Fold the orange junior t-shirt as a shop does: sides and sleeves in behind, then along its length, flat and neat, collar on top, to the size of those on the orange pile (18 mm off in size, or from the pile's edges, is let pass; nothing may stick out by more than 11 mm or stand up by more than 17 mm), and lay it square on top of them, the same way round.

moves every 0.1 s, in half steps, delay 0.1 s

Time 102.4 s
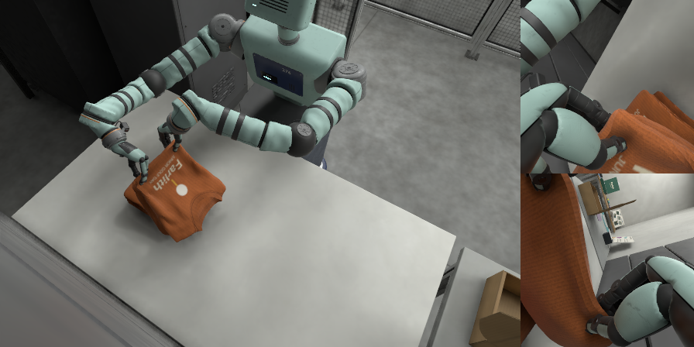C558 R423712378510584447587466464001t512526605i518540605m504540607e416710472 L440712405498596472586488450002t515467603i519452606m508453605e530682393

R489512509501500498500 L491512510496500501500
R489512509 L491512510
R489512509 L488512511498500501500
R489512509 L488512511
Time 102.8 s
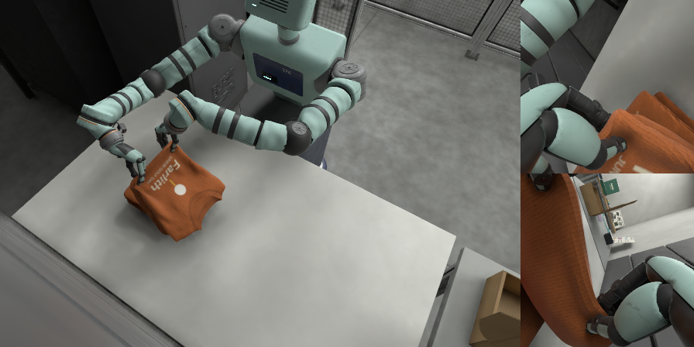C558 R420716380511584448587466464001t512526605i518540605m504540607e415712474 L437716407498595470586486451002t515467603i519452606m508453605e527684396

R486514511 L488514511496500501500
R486514511 L488514513496500501500
R487514509501498498500 L488514511
R489516509 L488516511498500501500
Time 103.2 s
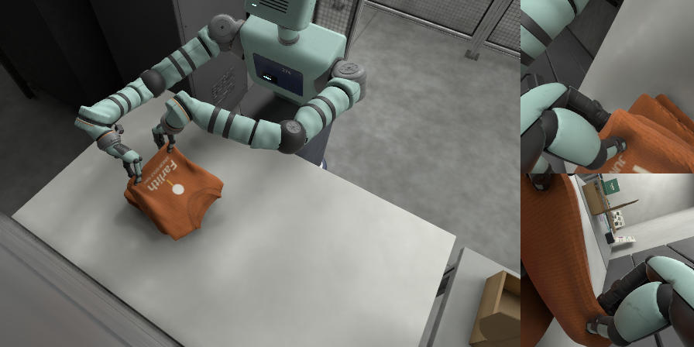C558 R416719382511584447587466464001t512526605i518540605m504540607e415713475 L434719409498595468586485452002t515467603i519452606m508453605e524685397

R489516509 L486516511495500503500
R486516511 L488514513
R486514511 L488514511496500501500
R486514511 L488516511
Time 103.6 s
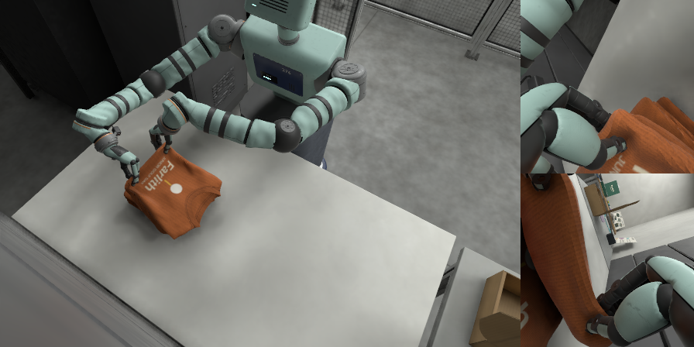C558 R413724384513584448587465465001t512526604i518540605m504540607e414715476 L430723411497594465586485452002t515467603i519452606m508453605e521687401

R489516509 L488516511498500501500i497526485
R489516509 L489516509497498503500
R489514509 L488516511
R489514509 L491516510496500501500
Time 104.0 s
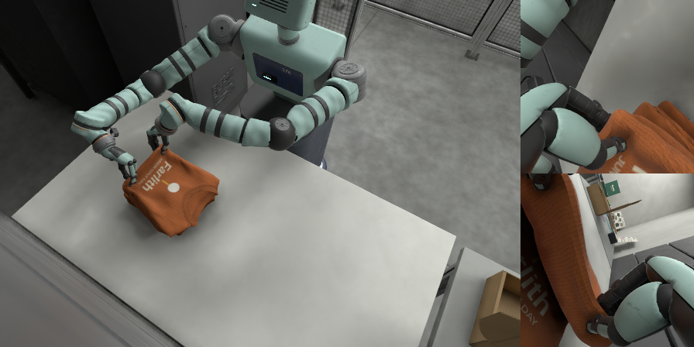C558 R410727386513584448587465465001t512526604i518540605m504540607e414716477 L427727413497593463587484453002t515467603i518452606m508453605e519689403

R489514509 L491514510
R489514509 L491514510498500501500
R489512507 L491514510497500503500
R491512508 L491512508
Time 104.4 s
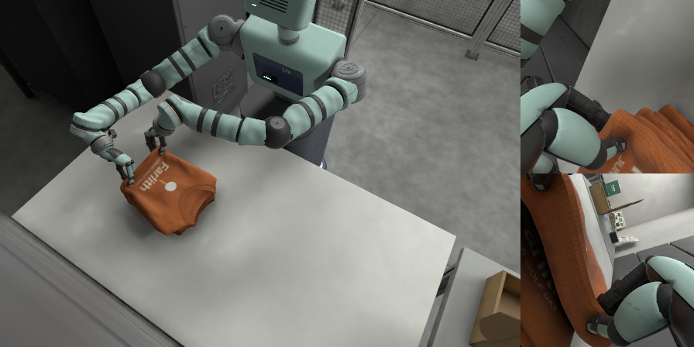C558 R407731388513584448587465465001t512526604i518540605m504540607e414717478 L424731415497592462587484453002t515467603i518452606m508453605e516691406

R494512507 L493510508498500501500
R494510507 L493510508
R494508507 L494510507498500501500
R494508507 L496508505
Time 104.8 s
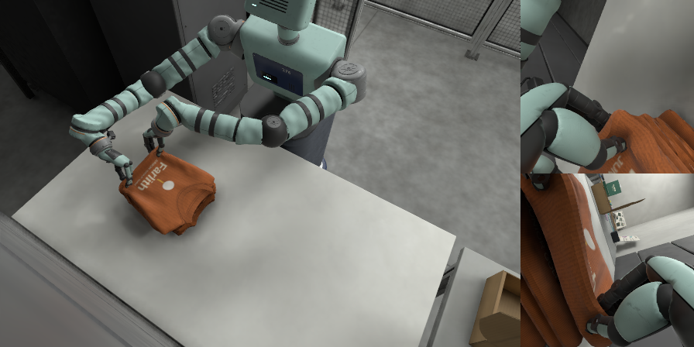C558 R404735389513584448587465465001t512526605i518540605m504540607e414718479 L421735416496592460587484453002t515467603i518452606m508453606e514693409

L499504504
hold
R502500501
hold
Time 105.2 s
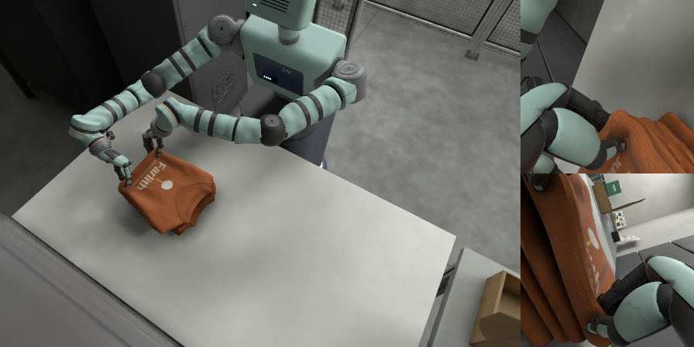C558 R403736390513584448587465465002t513526605i518540605m504540607e414718479 L420736417496591459587483453002t514467603i518452606m508452606e513693409

hold
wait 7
R503496503 L503498503
L503496505
R505498504 L505496506
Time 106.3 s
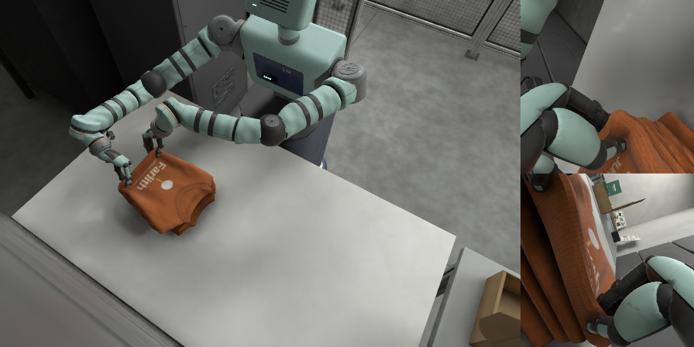C558 R403736390513584448587465465002t513526605i518540605m504540607e414718479 L420736417496591459587483453002t514467603i518452606m508452606e513693409

R507498504 L505498506
R507498506 L505498506
L504498507
hold
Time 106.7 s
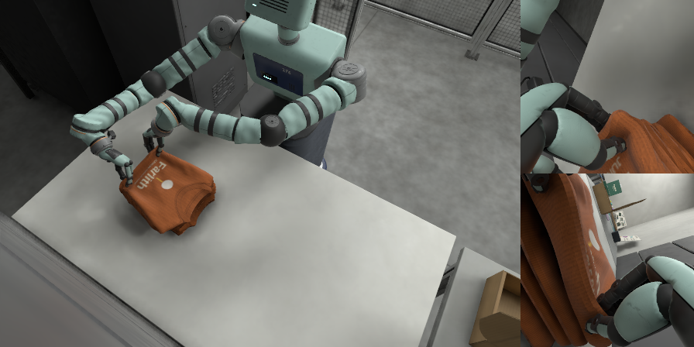C558 R404736391513584448587465465002t513526605i518540605m504540607e414720481 L421736418496591459587483454002t514467603i518452606m508452606e513693409

R504498501
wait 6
Rt505536481i496478486m501488491 Lt503471484i498523488m496512493
Rt502518493i499496497m500505498 Lt500490495i499506496m496501497
Rt500493499i500519501m500521499 Lt499514501i500486500m498485500
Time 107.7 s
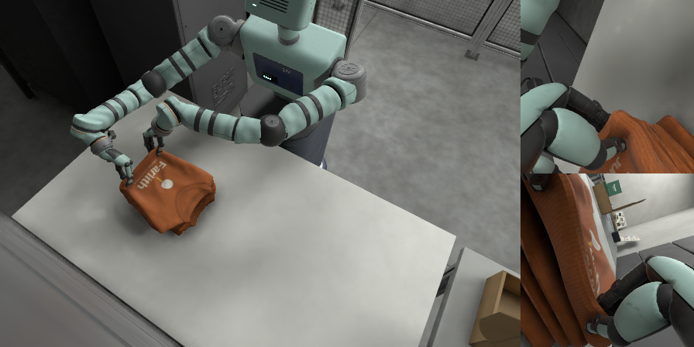C558 R404736391513584448587465465002t513526604i518541605m503541606e414720481 L421736418496591459587483454003t514467603i518452606m505452606e513693409

Rt500483500i500525501m500526499 Lt500522502i500480500m499481500
Rt500478501i499524499m500522499 Lt500525502i500479500m499481500
Rt500486500i499516498m500512499 Lt500516500i500488499m499490499
Rt500495500i499506499m500504500 Lt500505500i500497500m500497500
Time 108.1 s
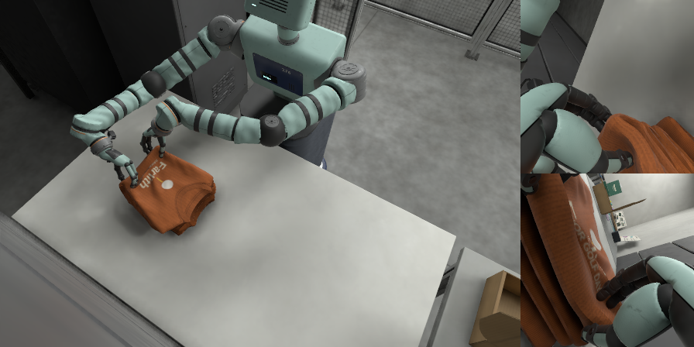C558 R404736391513584448587465465043t513511604i518566606m503567605e414720480 L420736418496591459587484453044t513488605i518432605m504432606e513693409

Ri500501500
Rt500501500 Lm500501500
Rm500499500 Lt500499500
hold
R503496503
R501496504 L501496502
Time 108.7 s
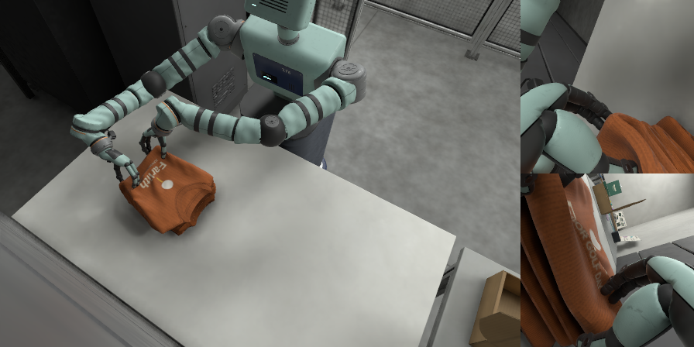C558 R404736391513584448587465465046t513510604i518569605m503569605e414720480 L421736418496591459587484453046t513490604i518431606m504432605e513693409

R499496504 L499496504
R499494504 L498496506
R498494506 L498494506
R498494506 L499494504
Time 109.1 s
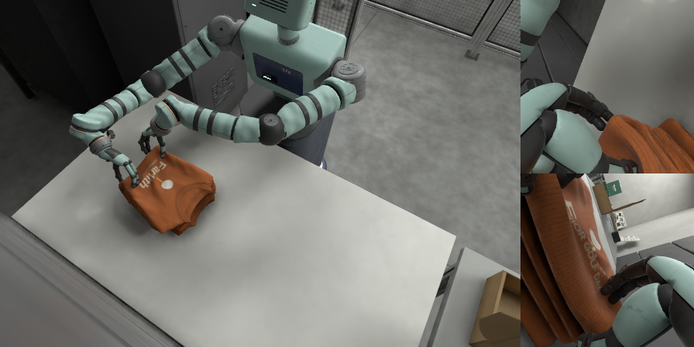C558 R403736391513584448587465465046t513510604i518569605m503569605e413719481 L420736419496591459587484454046t513490604i518431606m504432605e513693410

R498494506 L499494504
R498492506 L498492506
R496490505 L498492506
R496490505 L497490503
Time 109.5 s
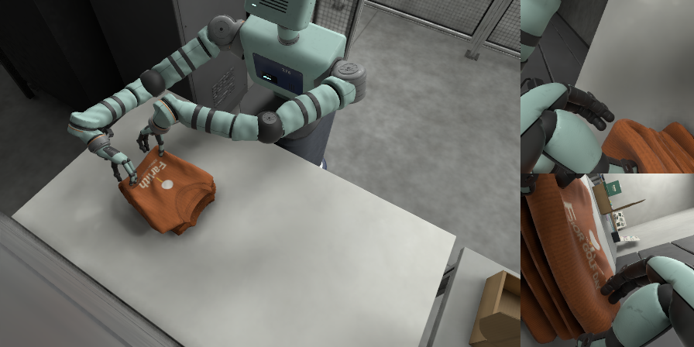C558 R402735392513584448587465465046t513510604i518569605m503569605e413719481 L418735419496591459587484453046t513490604i518431606m504432605e512693411

R496488505 L497488503
R496486505 L498486506
R496484507 L498484506
R498478508501502502500 L499480504499500502500
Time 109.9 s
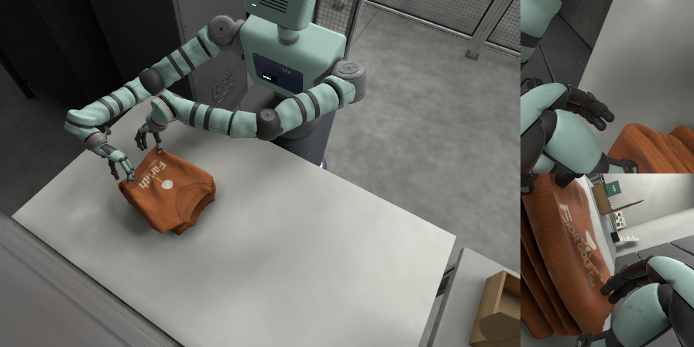C558 R400733393513584448587465465046t513510604i518569605m503569605e412717481 L417733420496591459587484453046t513490604i518431606m504432605e510692413

R498474508504504507500 L501474504
R500470506507506512500 L505470506503502505500
R500464506510508515500 L507466504504504507500
R503460505511510518500 L510460503506504508500
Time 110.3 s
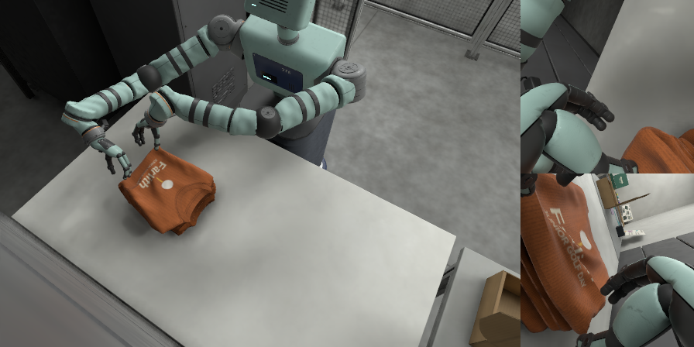C558 R399728394505587451588472460046t513510604i518569605m503569605e411715483 L416728421493592461587486452046t513490604i518431606m504432605e510689413

R505456506513510520500 L512456503508504509500e511484484
R507454506513510520500 L512454503510504509500
R507452506513512520500 L512454501510504509500
R505464504509508517500 L512466501508504507500
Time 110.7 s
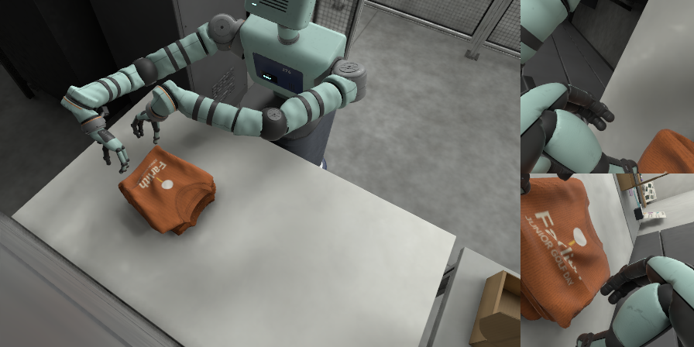C558 R399718396486591461586492450046t513510604i518569605m503569605e408707484 L418718422485593467586496449046t513490604i518431606m504432605e514686408

R503480503 L508482500
hold
hold
R504498501500502500500
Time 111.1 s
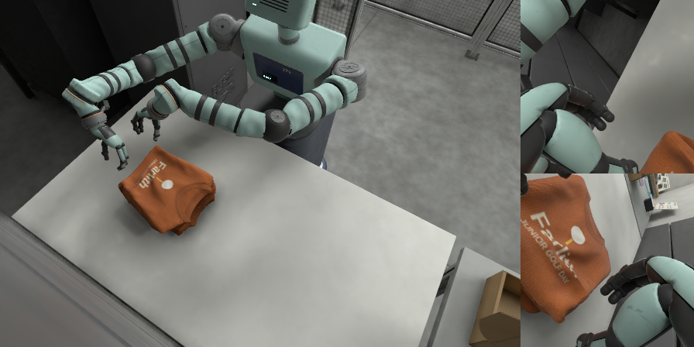C558 R398716396482591463586496449046t513510604i518569605m503569605e408705484 L418716422483594469585498448046t513490604i518431606m504432605e515685407

R504496501
R504496501500500500500
hold
hold
R506496502 L506496502
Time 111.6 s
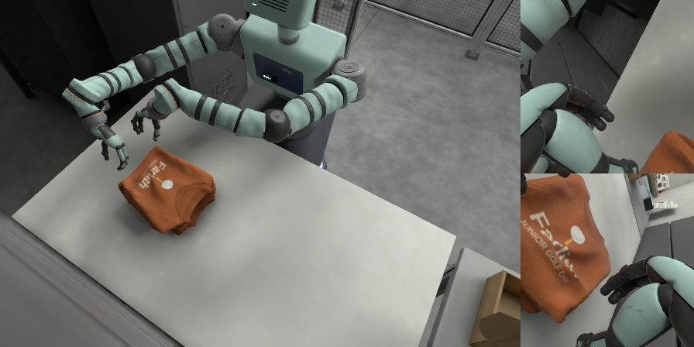C558 R398716396482591463586496448046t513510604i518569605m503569605e408705484 L419716422483594469585498448046t513490604i518431606m504432605e515685407

hold
hold
hold
L517496484510502503500
L530494469521504506500
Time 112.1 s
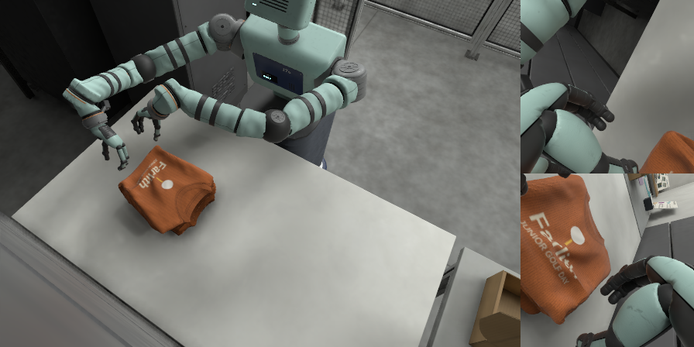C558 R399716396482591463586496448046t513510604i518569605m503569605e408705484 L419716422483594469585498448046t513490604i518431606m504432605e515685407

L539494459525504507500
R504496499 L540496456526502510500
L541496454528502510500
L544496450526502510500
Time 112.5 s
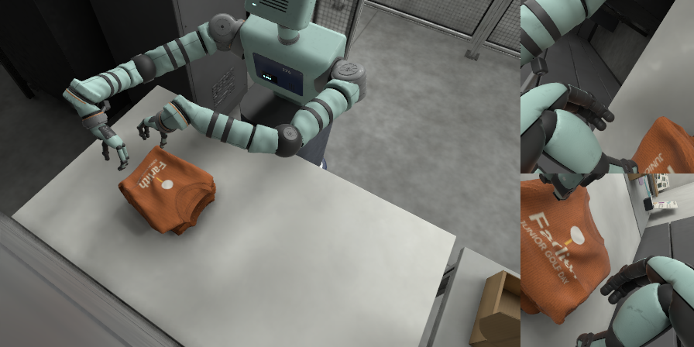C558 R399716396482591463586496449046t513510604i518569605m503569605e408705484 L426715414477596486584512447046t513490604i518431606m504432605e524692397

L544496448526500510500
L546496445526498512500
L546498443526496512500
L547498441524496511500
